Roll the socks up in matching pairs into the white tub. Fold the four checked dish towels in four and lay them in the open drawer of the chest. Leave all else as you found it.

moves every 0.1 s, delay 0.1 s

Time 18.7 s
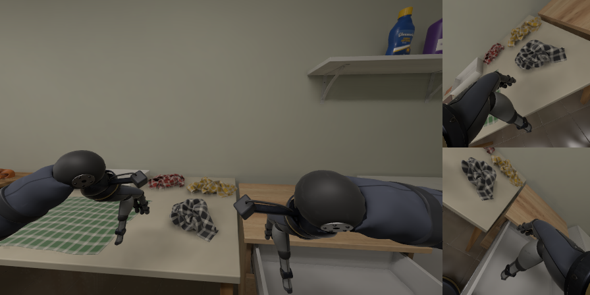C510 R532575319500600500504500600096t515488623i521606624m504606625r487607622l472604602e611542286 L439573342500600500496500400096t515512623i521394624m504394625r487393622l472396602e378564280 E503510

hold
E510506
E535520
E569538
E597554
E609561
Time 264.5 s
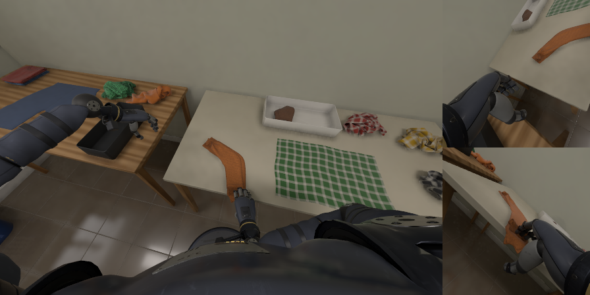C555 R519668291497591541493459591077t515502624i521593625m504594625r487592622l472593608e600617266 L421623354501600500428500431050t515486625i521421625m504421625r487420622l473418609e375569265 E492555

R501507499509500500500i500497501m500494501
R500507499509500501500i500497501e494504498
R500507499509500501500m500494501e493504499
R501507500509500500500t500501500m500497500l501499500
R500506499510499500500t500505501m500498500r500496500l501496501
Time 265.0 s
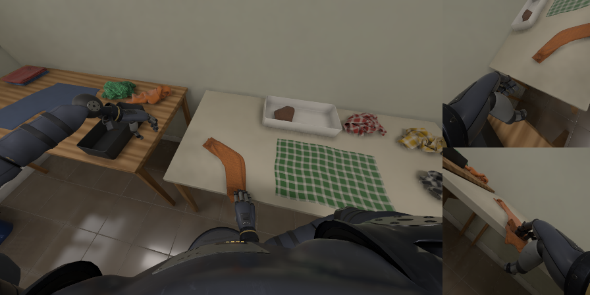C555 R519670291496580559494441580076t515502624i521592625m504594626r487592622l472593608e596620264 L421624354501600500428500431050t515486625i521421625m504421625r487420622l473418609e375569265 E492555

R500505499511500501500t501515500i499492500m500496499
R500504501511500501500t500505500i500495500m500500499r500496500l500496501
R500503502512500501500i500495500m500501500r500496500e495506489
R500503502513500501500t499499500i500495500r500496500l500495500e496506483
R500502502513500501500t500501500i500495500r500496500l500496500e495506483
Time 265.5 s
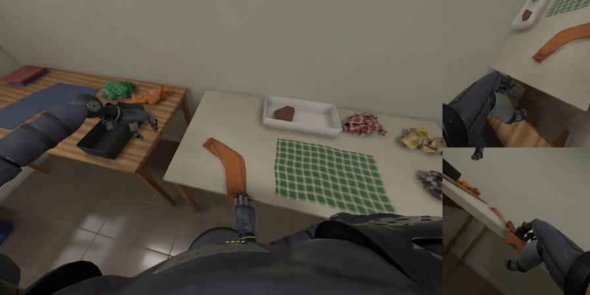C555 R519671292495567574495426567066t515510624i521588625m504594625r487586622l473588609e593623261 L421624354501600500428500431050t515486625i521421625m504421625r487420622l473418609e375569265 E492555

R500501502509500501500t500502500i500495500r500497500
R500501501504500500500t501510499i500495500m500496500r500500499l500502500
Rt500501500i500498500r500499500l499500500
Rm500488500
Rt500510499i500492500m500497500r500497500l500498500
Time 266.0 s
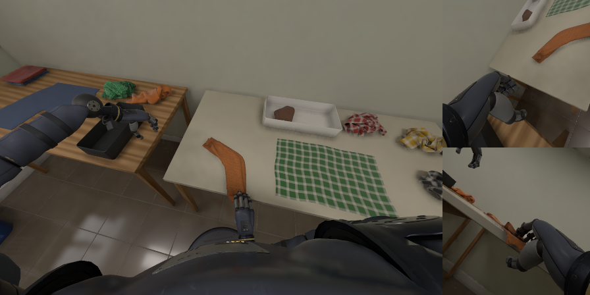C555 R519671293494558581495419558057t515514624i521583625m504590625r487583622l472584609e591625256 L421624354501600500428500431050t515486625i521421625m504421625r487420622l473418609e375569265 E492555

Rt502525495i499485498m500495499
Rt500497500i499500500m500495500r501500500l501500500
Ri500502500r500501500
R501501500t499485502i500501500m500493500r500499500l500498500
R501500500500500500500m500493500
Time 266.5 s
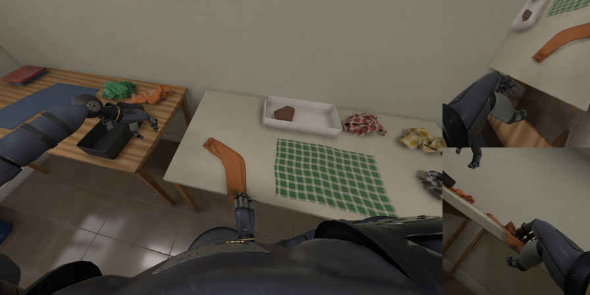C555 R519671293494558581495418558052t515516624i521582625m504585625r487582622l473584609e592625256 L421624354501600500428500431050t515486625i521421625m504421625r487420622l473418609e375569265 E492555

R501499500t500502500i500496500m500494500r500496500l500496500
R501498500m500498500
R500498501t500510499i500495500m500497499r500496500l500497500
R500498501t500502500i500497500m500496499r500497500l500497500
R500497500t500503500i500495500m500495500r500495500l500496500
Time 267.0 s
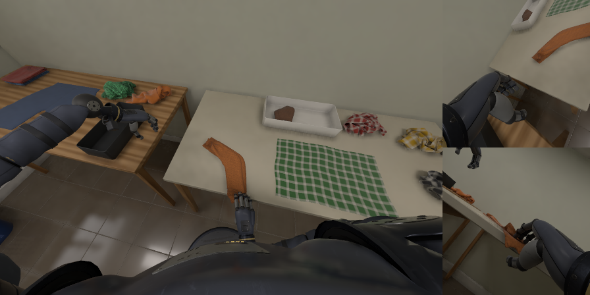C555 R519670293494558581495418558045t515520624i521577625m504581625r487577622l473579609e592624256 L421624354501600500428500431050t515486625i521421625m504421625r487420622l473418609e375569265 E492555

R500497500m500495500
R500497501t500503500i500495500m500495500r500495500l500496500
R500498501501500501500m500495500
R500498500t500504500i500495500m500495500r500495500l500495500
R500497500t500503500m500495500
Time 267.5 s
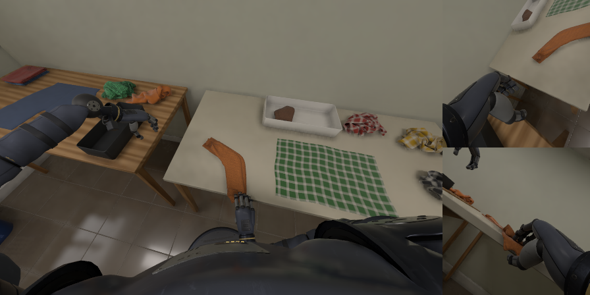C555 R519669293494557582496418557036t515522624i521571625m504575625r487571622l473574609e593624257 L421624354501600500428500431050t515486625i521421625m504421625r487420622l473418609e375569265 E492555

R500497501t500503500i500495500m500495500r500495500l500495500
R500497501t500504500i500496500m500495500r500496500l500496500
Ri500495500m500495500r500495500l500495500
R500498500t500504500i500495500m500494500r500495500l500495500
R500497501t500509500i500495500m500494500r500495500l500495500
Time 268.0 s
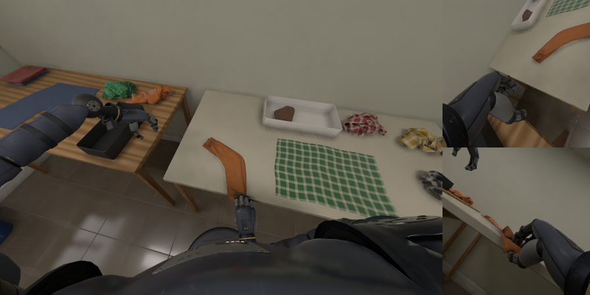C555 R519667294494557582496418557024t515527624i521564625m504568626r487564622l472567609e593624257 L421624354501600500428500431050t515486625i521421625m504421625r487420622l473418609e375569265 E492555

R500497501t500504500i500495500m500494500r500495500l500495500
R500498501t500504500i500495500m500494499r500495500l500495500
R500498501t500504500i500495500m500494499r500495500l500495500
R500498501i500494500m500494500r500495500l500495500
Rt500504500i500494500m500495500r500494500l500495500
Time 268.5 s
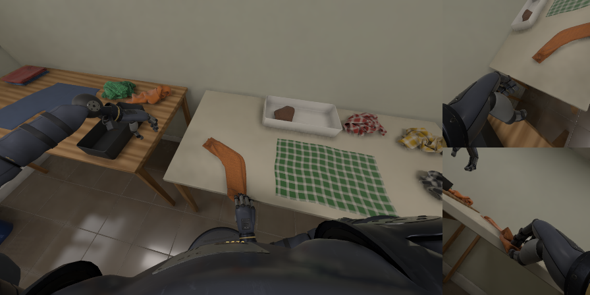C555 R519666294494557582496418557009t515534624i521557626m504559625r487556622l472559609e594623257 L421624354501600500428500431050t515486625i521421625m504421625r487420622l473418609e375569265 E492555

Rt500505500i500494500m500494500r500494500l500495500
Ri500494499m500493499r500494500l500495500
Rt499505500i500494498m500493499r500495500l500495500
Rt499507499m500497498l501496500
Rt500508499m500498498
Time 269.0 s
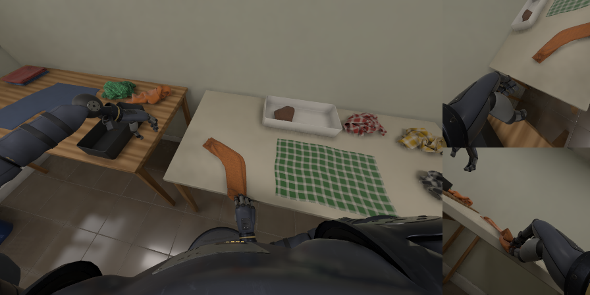C555 R519665294494557582496418557001t515538625i521551626m504555627r487549623l472550609e594623257 L421624354501600500428500431050t515486625i521421625m504421625r487420622l473418609e375569265 E492555

Rt502516495i499492497m501493497
Rt504529486i498483493m501489495
Rt506541476i497476488m501485493r502493496
Ri497475488
hold
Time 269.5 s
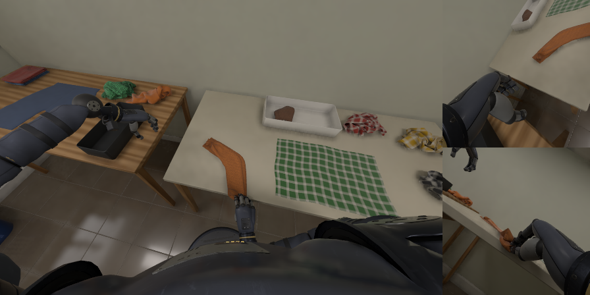C555 R519665294494557582496418557000t514542624i521552626m504554626r487547622l473549609e594623257 L421624354501600500428500431050t515486625i521421625m504421625r487420622l473418609e375569265 E492555

hold
Rm502485493
hold
hold
Ri496476488
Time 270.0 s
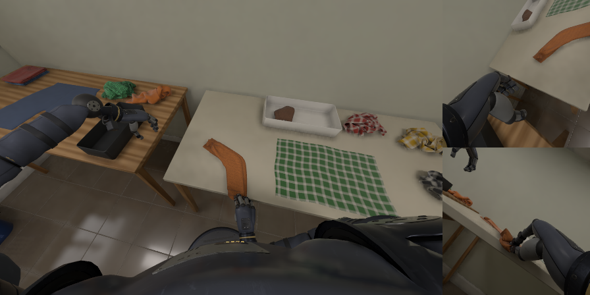C555 R519665294494557582496418557000t515542624i522550626m509554626r488546621l473549609e594623257 L421624354501600500428500431050t515486625i521421625m504421625r487420622l473418609e375569265 E492555

hold
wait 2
R501499500496500500500
R501496501493500499500
R501494502492500499500
R500493502491500500500
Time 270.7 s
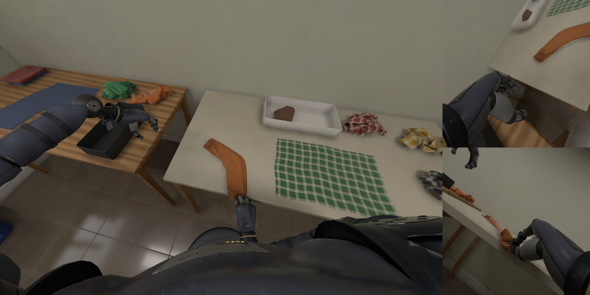C555 R519664294494562578495422562000t515542624i522550626m509554626r489543619l473549609e595622258 L421624354501600500428500431050t515486625i521421625m504421625r487420622l473418609e375569265 E492555

R500492502491500500500
R500492502492500499500
R500492501491499499500
R500493502490499499500
R499493503490500499500
